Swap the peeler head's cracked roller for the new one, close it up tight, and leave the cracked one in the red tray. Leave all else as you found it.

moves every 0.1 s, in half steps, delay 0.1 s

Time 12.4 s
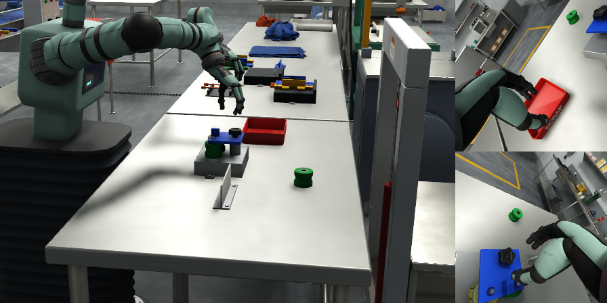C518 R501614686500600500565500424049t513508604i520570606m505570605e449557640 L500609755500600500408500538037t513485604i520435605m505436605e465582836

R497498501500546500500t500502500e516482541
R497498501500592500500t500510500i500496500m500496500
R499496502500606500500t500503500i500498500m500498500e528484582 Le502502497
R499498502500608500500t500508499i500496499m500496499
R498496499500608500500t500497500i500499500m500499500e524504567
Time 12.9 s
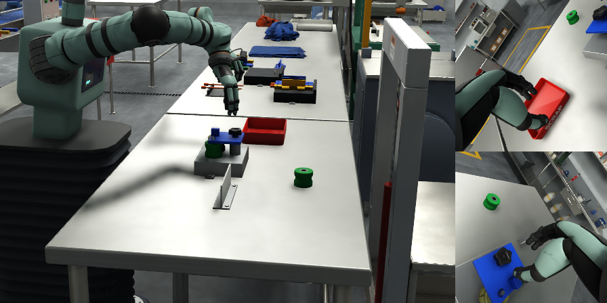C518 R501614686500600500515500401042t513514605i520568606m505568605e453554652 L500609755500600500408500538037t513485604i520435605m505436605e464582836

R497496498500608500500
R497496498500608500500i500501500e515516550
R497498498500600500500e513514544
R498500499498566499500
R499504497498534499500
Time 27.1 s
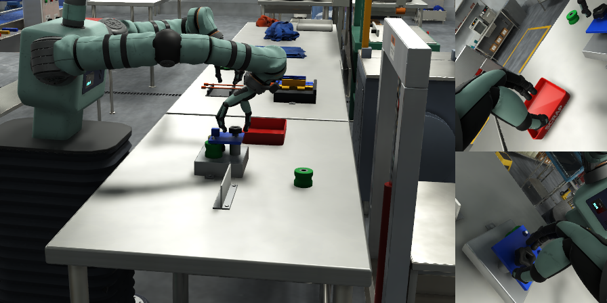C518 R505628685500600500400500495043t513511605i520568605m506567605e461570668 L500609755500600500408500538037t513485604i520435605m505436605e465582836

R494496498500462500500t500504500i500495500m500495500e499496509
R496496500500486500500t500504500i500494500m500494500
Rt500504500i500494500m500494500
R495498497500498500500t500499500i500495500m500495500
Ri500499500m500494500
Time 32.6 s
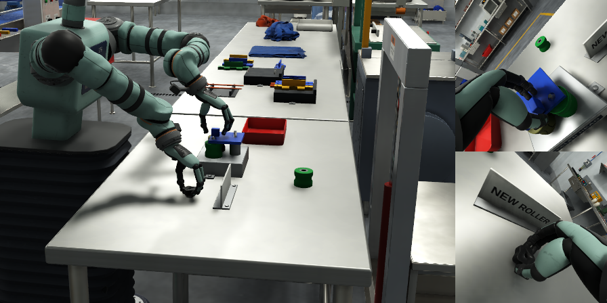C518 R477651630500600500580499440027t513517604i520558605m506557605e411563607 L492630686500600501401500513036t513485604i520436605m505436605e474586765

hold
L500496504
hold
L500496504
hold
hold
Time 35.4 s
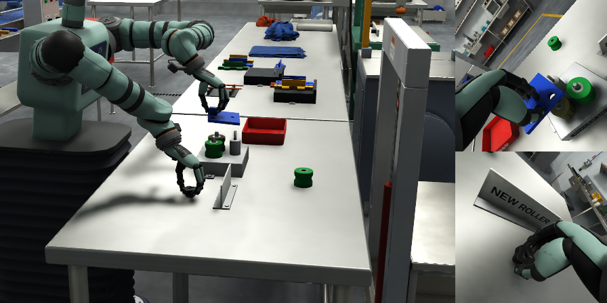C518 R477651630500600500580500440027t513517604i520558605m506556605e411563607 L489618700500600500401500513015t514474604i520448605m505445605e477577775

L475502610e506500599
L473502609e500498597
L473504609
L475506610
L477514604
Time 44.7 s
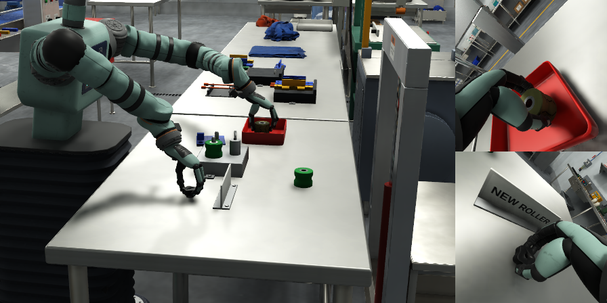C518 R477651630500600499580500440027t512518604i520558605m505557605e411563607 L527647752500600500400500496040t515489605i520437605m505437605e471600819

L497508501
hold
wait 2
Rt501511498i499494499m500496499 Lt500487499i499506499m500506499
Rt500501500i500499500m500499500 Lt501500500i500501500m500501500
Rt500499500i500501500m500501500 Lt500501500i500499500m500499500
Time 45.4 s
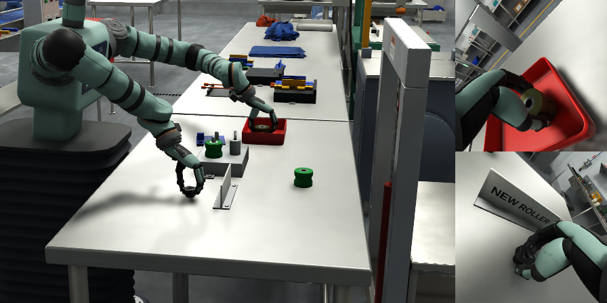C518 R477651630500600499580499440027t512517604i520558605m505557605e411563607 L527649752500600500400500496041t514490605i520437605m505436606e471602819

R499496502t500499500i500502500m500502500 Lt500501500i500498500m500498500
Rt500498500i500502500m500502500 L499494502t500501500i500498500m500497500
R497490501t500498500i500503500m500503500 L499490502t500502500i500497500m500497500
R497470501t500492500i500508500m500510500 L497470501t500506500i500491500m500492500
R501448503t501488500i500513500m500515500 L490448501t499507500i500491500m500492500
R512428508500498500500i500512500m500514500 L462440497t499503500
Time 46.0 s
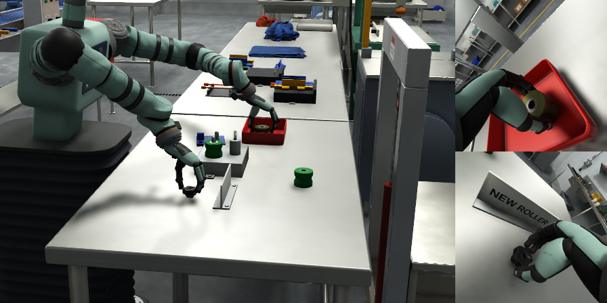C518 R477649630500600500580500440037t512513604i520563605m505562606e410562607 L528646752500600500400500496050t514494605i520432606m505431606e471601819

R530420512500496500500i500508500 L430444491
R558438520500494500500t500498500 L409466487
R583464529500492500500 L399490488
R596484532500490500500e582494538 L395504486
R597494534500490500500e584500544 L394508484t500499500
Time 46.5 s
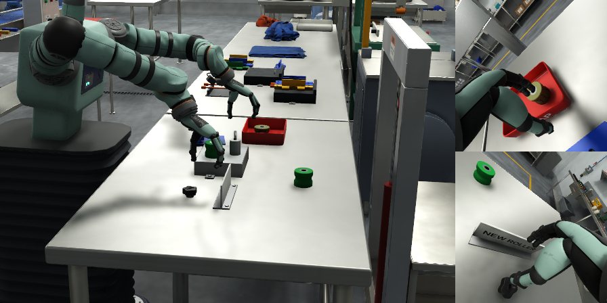C518 R490633634500600500582500443060t513503604i520575605m505576606e414556610 L509636749501600500400501496059t513497605i520425606m505425606e471595822

R596496532499490497500e580508546 L394506487
R594498531499490497500 L399504488
R596498532499490497500 L419504489
R596496532499490497500 L443502492
R596498532499490497500 L469500497
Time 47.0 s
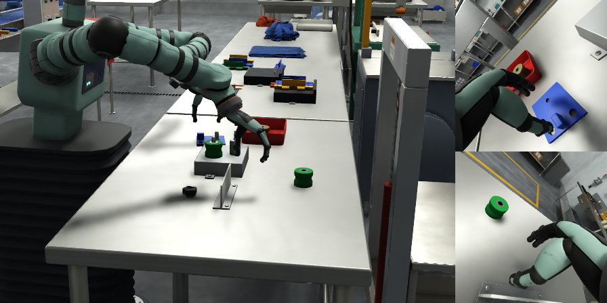C518 R517632643500600500587500451060t513503604i520575605m505576606e435558623 L483638745501600500400501496059t513497605i520425606m505425606e474592818

R596498532499490497500
R592502530498490499500
R584506528499490497500
R561514520499492497500
R533520512
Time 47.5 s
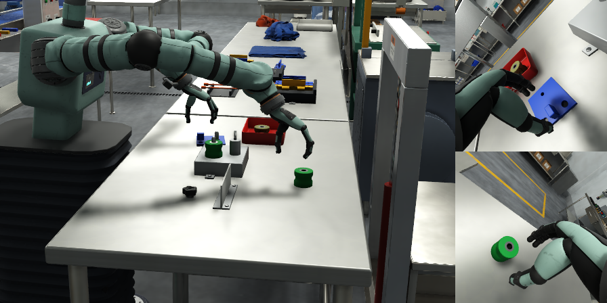C518 R543633652499600500592501460060t513503604i520575605m505576606e452569641 L479638745500600500400500496059t513497605i520425606m505425606e474591816

R512512503
hold
R497498501
hold
R497500501
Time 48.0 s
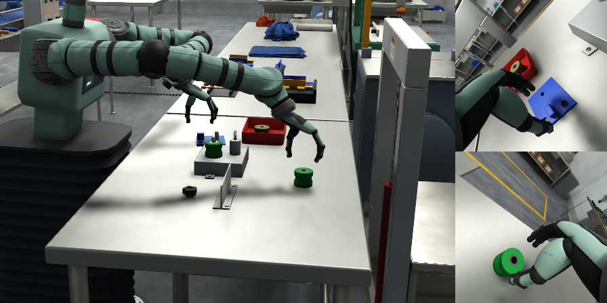C518 R548636653500600500592500462060t513503604i520575605m505576606e455574646 L479638745500600500400500496059t513497605i520425606m505425606e474591816

R498514499
R499532497
R499542497
R498542499
R496538500
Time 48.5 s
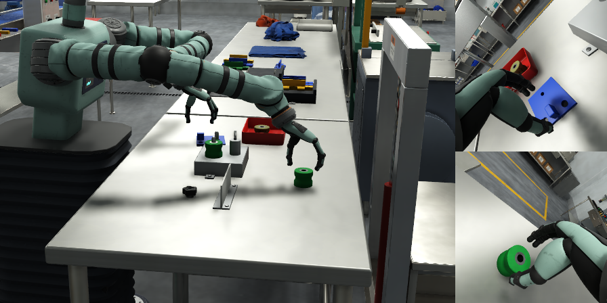C518 R549643653500600500592500462060t513503604i520575605m505576606e456578648 L479638745500600500400500496059t513497605i520425606m505425606e474591816

R496530500
R496514500
R496500502
hold
hold
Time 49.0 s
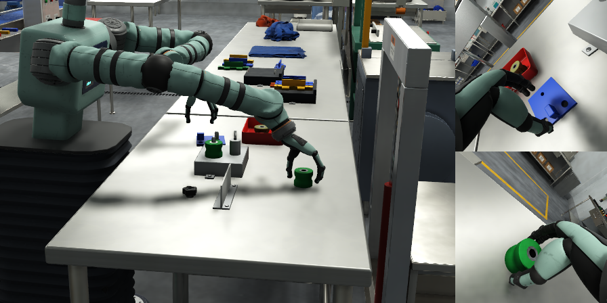C518 R549650652500600500592500462060t513503604i520575605m505576606e457583649 L479638745500600500400500496059t513497605i520425606m505425606e474591816

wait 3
R496496502
hold
hold
Rt500504500i500498500m500497500
R496494502t500506500i500496500m500495500
Ri500495500
Rt500505500i500495500m500495500
Rt500505500i500495500m500495500
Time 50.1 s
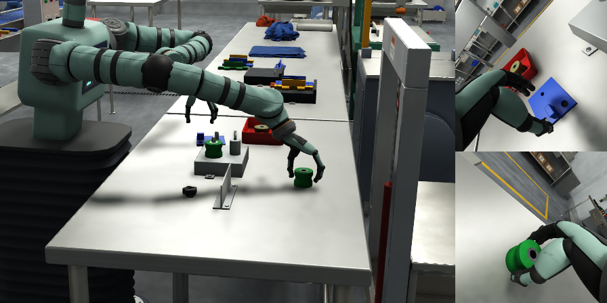C518 R549650653500600500592500462051t513508604i520572605m505572606e457583649 L479638745500600500400500496059t513497605i520425606m505425606e474591816

Rt500505500i500495500m500495500
Rt500499500i500495500m500495500
R496496500t500499500i500498500m500499500
Rt500509499i499496499m500496498
Rt501520497i499493499m500492498
Rt502527494i499489498m500489497
hold
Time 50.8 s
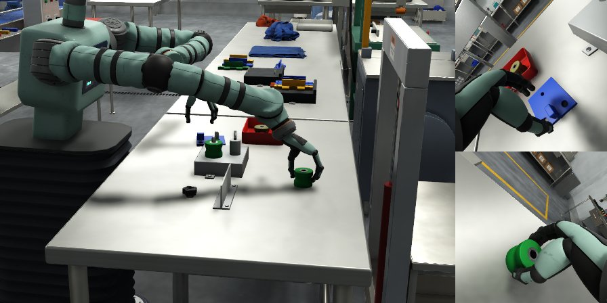C518 R549650653500600500592500462041t513511604i520566605m505566605e457583649 L479638745500600500400500496059t513497605i520425606m505425606e474591816

R494492501t502525494i499487498m500487497
R494488501i498486498
R497480501
R497470501
R494450501
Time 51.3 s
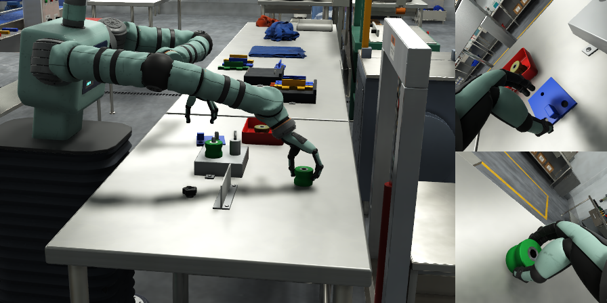C518 R549648653500600500592500462040t513513604i520565605m505566605e457582649 L479638745500600500400500496059t513497605i520425606m505425606e474591816

R494428501
R494408501
R490398505500498500500
R470408521500494500500
R445428538500490500500
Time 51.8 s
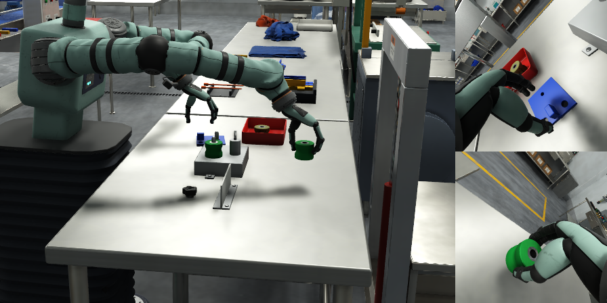C518 R549628653500600500593499462040t513513604i520565605m505565605e455569646 L479638745500600500400500496059t513497605i520425606m505425606e474591816

R426456550502486501500
R416480558502484501500
R413494563499482502500
R411498565499482502500
R411500565501482503500
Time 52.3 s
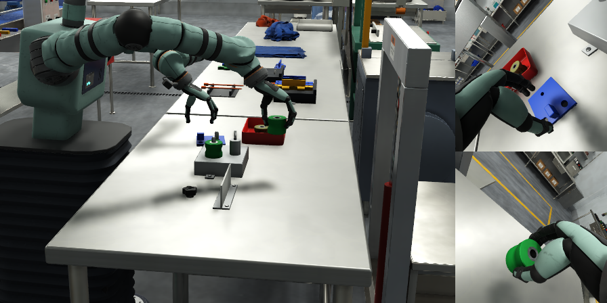C518 R530618667501600499597499475040t513513604i520565605m505565605e444554635 L479638745500600500400500496059t513497605i520425606m505425606e474591816

R413498563501482503500
R413498563502482501500
R411500565502482501500
R414502561501484503500
R421504557501484503500
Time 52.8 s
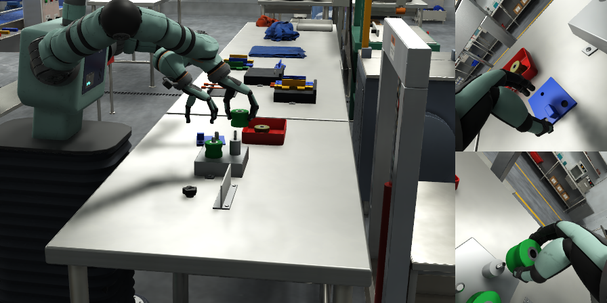C518 R506619684501600500600499492040t513513604i520565605m505565605e438548631 L479638745500600500400500496059t513497605i520425606m505425606e474591816

R439510544501488503500
R460514529501492503500
R479508515
hold
R497498501
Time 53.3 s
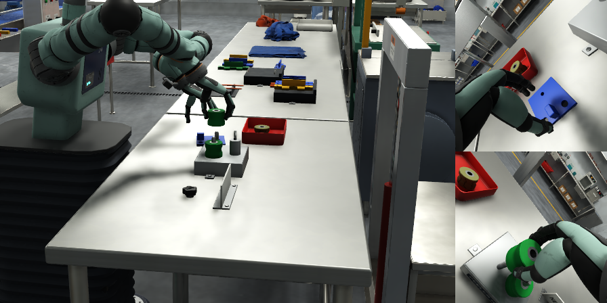C518 R492621694500600500600500501040t513513604i520565605m505565605e438547632 L479638745500600500400500496059t513497605i520425606m505425606e474591816

hold
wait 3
R500498500
hold
hold
hold
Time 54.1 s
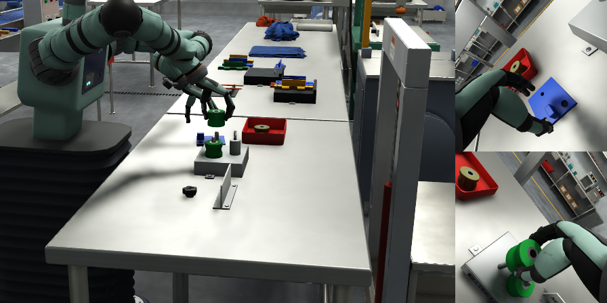C518 R492622694500600500600500501040t513513604i520565605m505565605e438547632 L479638745500600500400500496059t513497605i520425606m505425606e474591816

R497508501
R498522503
R499526502
R497526501
R497536501
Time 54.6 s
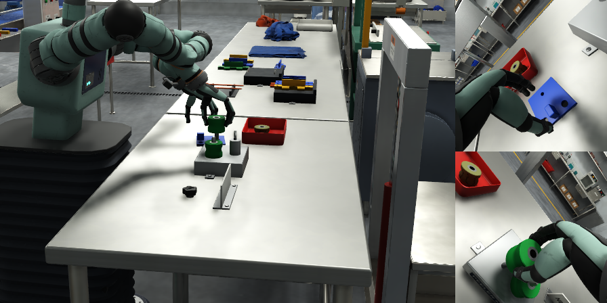C518 R492627694500600500600500501040t513513604i520565605m505565605e440550632 L479638745500600500400500496059t513497605i520425606m505425606e474591816

R497544501
R496542502
R496534502
R497524501
R497516501
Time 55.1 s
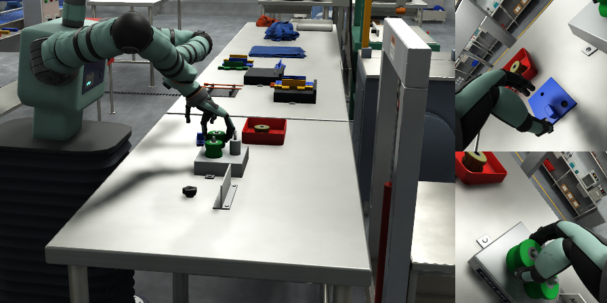C518 R493638694500600500600500501040t512513604i520565605m505566605e444556633 L479638745500600500400500496059t513497605i520425606m505425606e474591816

R496506502
hold
hold
R497498501t503519497i499490499m499490498
Rt501507500i500497500m500497500
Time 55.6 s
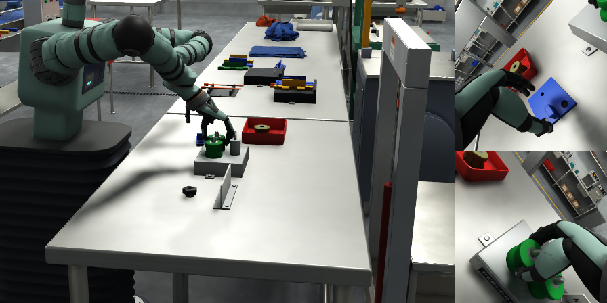C518 R492640694500600500600500501040t511513604i520565605m505566605e445558634 L479638745500600500400500496059t513497605i520425606m505425606e474591816

R497496501t500499500i500501500m500501500
Rt500499500i500501500
R497496501t500498500i500502500m500502500
R497490501t500498500i500502500m500502500
R497470501t500494500i500505500m500505500
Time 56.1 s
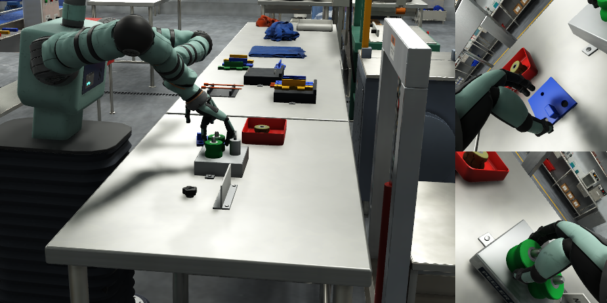C518 R492639694500600500600500501045t511510605i520568606m505568606e445558633 L479638745500600500400500496059t513497605i520425606m505425606e474591816

R497446498t501494500i500506500m500506500
R492426483500506500500i500504500m500504500
R489422462500512500500t501498500
R483442434500520500500
R477468409500526500500
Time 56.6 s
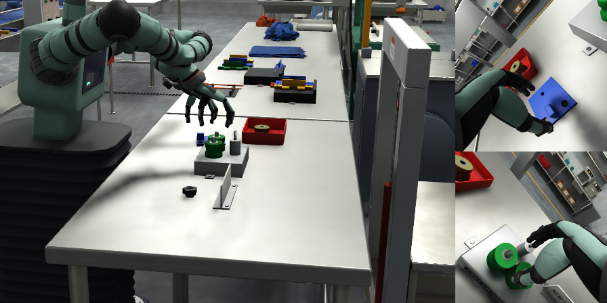C518 R491624688500600500600500495056t512505605i520573606m505574606e437549629 L479638745500600500400500496059t513497605i520425606m505425606e474591816

R476486400500530500500
R476496397498530499500t500501500e438500456
R475498398498530499500
R475498398499532502500
R475498398499532502500
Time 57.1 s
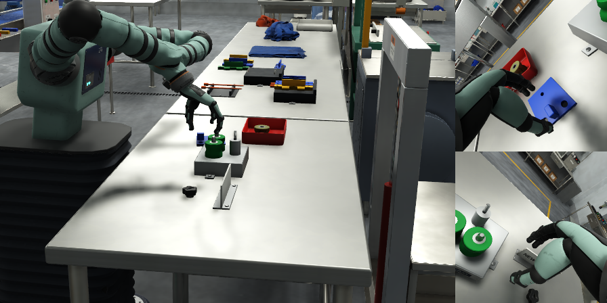C518 R484621660501600501594499467056t512505605i520573606m505574606e419548616 L479638745500600500400500496059t513497605i520425606m505425606e474591816

R475500398497530501500
R474510400497530501500
R476524407500528500500
R484550435500520500500
R491572466497512501500
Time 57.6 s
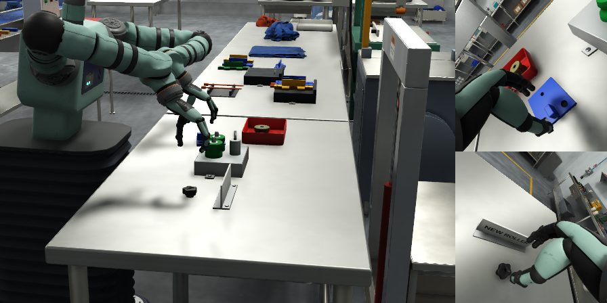C518 R478626633500600501582500443056t512505605i520573606m505574606e402554607 L479638745500600500400500496059t513497605i520425606m505425606e474591816

R496566488e531512503 L499498502
R498548499
R498524503
hold
hold
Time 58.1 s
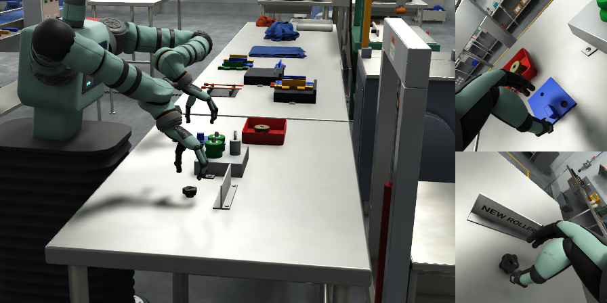C518 R478640630500600500580500440056t512505605i520573606m505574606e406557607 L479638744500600500400500496059t513497605i520425606m505425606e474591816

hold
hold
R499496502
hold
R499494502
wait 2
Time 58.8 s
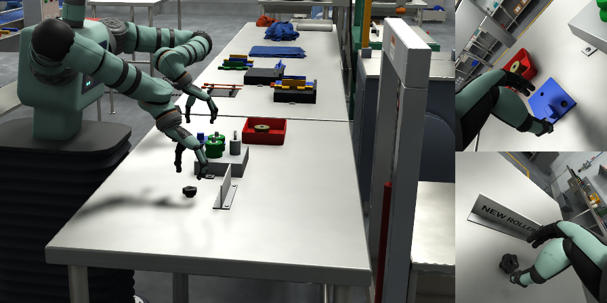C518 R478640630500600500580500440056t512505605i520573606m505574606e406557607 L479638744500600500400500496059t513497605i520425606m505425606e474591816

hold
L499512502500498500500t500496500i500505500m500506500
L499530502t500490500i500510500m500511500
L496538502500498500500t499489500i500510500m500507500
L496538502i500505500m500506500
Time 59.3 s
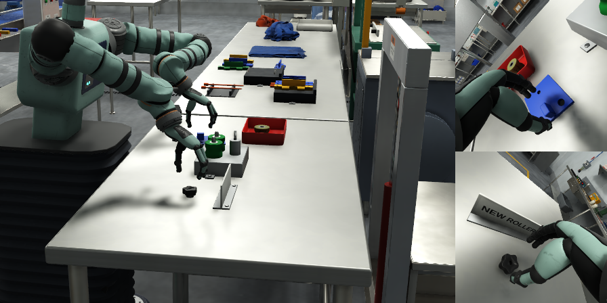C518 R478639630500600500580500440056t512505605i520573606m505574606e406557607 L479643745500600501400500495046t513491605i520432606m505433606e474593816

L498532503t500497500i500503500
L499524502i500502499m500503499
L497514501t501492498i499506499m500506498
Lt500499500i500501500m500500499
Li500499501
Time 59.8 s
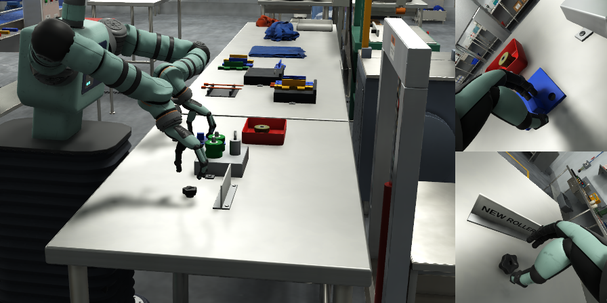C518 R478639630500600500580500440056t512505605i520573606m505574606e406557607 L479650745500600501400500494031t513483604i520439605m505439604e473600816

Lm500497501
Lt500498500i500503500m500502501
L500496504t500494500i500506500m500504501
Li500506500m500505500
Lt500495500i500506500m500505500
Lt500495500i500506500m500506500
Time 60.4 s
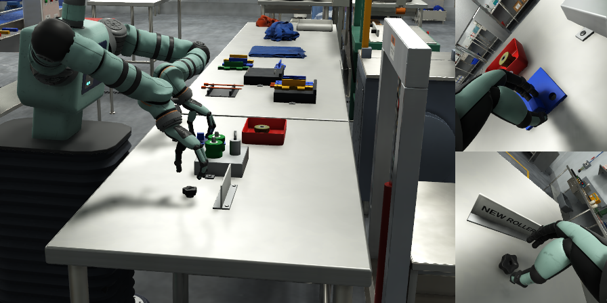C518 R478639630500600500580500440056t512505605i520573606m505574606e406557607 L479650745500600500400500494027t513480605i520442606m505440606e472600816

Lt500495500i500506500m500505500
Lt500498500i500502500m500505500
L499498502i500503499m500501499
Lt500494498i499505498m500502498
Lt501489497i499506498m500503498
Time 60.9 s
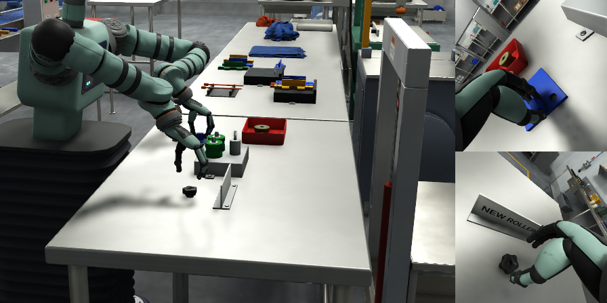C518 R478639630500600500580500440056t512505605i520573606m505574606e406557607 L479650745500600500400500494019t513478605i520446606m505446605e472600816

Lt501486496i499506498m500505498
L499494502t501487497
L497492501t501488497i499507498
L497484501
L499474502
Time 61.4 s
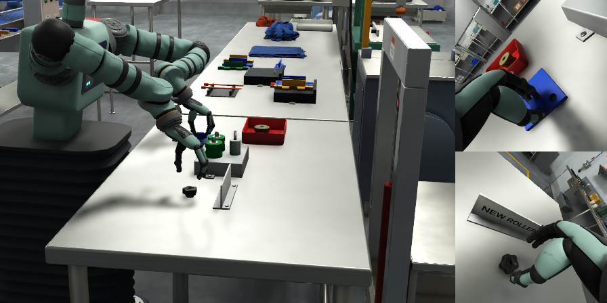C518 R478639630500600500580500440056t512505605i520573606m505574606e406557607 L479649745500600500400500494018t513476605i520447606m505446605e473600816

L499454502
L497432501
L497410501
L500402493e509424489
L505412465500502500500
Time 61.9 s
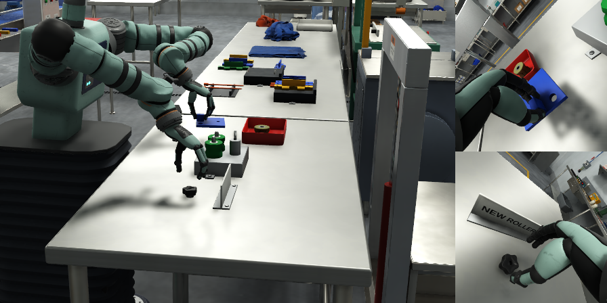C518 R478639630500600500580500440056t512505605i520573606m505574606e406557607 L479632745500600500400500494018t513476605i520447606m505446605e475587816

L514430438500506500500
L518456416500508500500
L519480403500510500500e513512413
L521492400498510499500e508530413
L520496401498510499500e503532414
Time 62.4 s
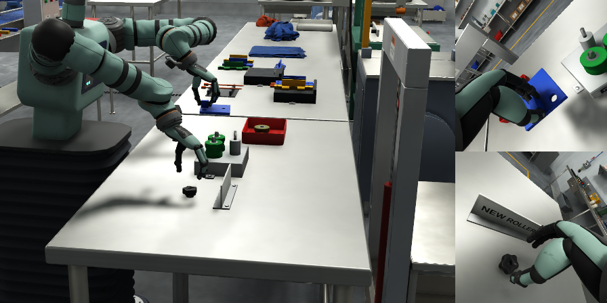C518 R478639630500600500580500440056t512505605i520573606m505574606e406557607 L484619724499600501400499501018t513476605i520447606m505446605e478577799

L520496401498510499500e497532412
L519494403498510499500e491532414
L518494405497510498500
L518496412498510496500
L515496431
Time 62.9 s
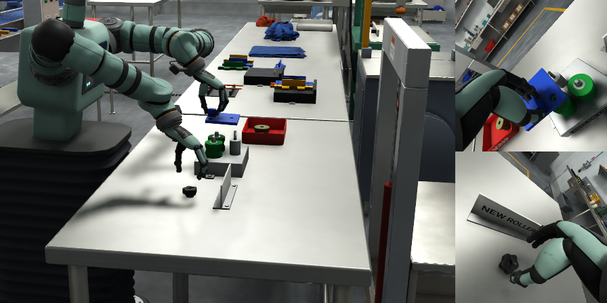C518 R478640630500600500580500440056t512505605i520573606m505574606e406557607 L490619696499600501400499510018t513476605i520447606m505446605e477583774

L508498453497504498500t502488497
L503498476
L500498496498502499500
hold
hold
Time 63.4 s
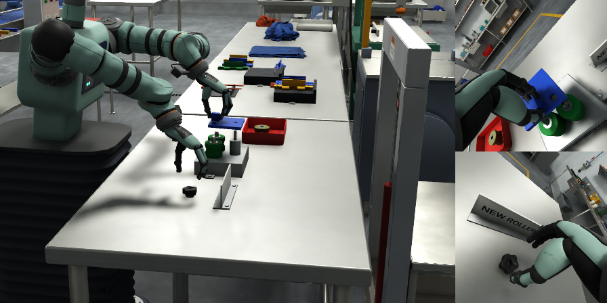C518 R478639630500600500580500440056t512505605i520573606m505574606e406557607 L492619687499600501401499513017t513476605i520446606m505446605e474585764

hold
hold
L498496503
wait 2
L498504503498498496500
L498510503497498493500
L498510503
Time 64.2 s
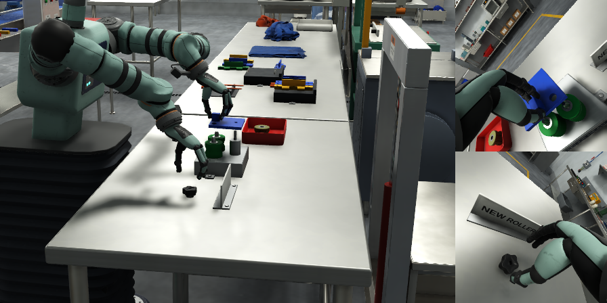C518 R478639630500600500580500440056t512505605i520573606m505574606e406557607 L492619687501600500401501512017t513476605i520446606m505446605e474585765

L498508503
L498508503498500499500
L498508503
L501506503
L501502503
